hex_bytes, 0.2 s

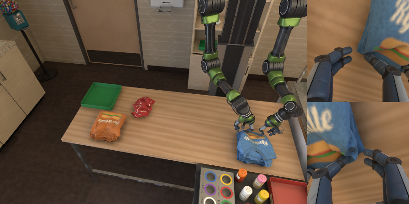R 507 1124 774, 0 100 0, -88 0 47, 29, tips 0 -26 145, 12 20 146, -12 20 147. L 653 1124 743, 0 100 0, -100 0 -5, 25, tips 0 22 146, 12 -21 147, -12 -20 147. Base. Camera 1190, -4 73 68, 100 6 0

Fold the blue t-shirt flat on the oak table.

7FE81B7E78028007E2CAC80080F8028008008008008008007F67DA7DE8027FE836CC5800800800800800800800800800800800800
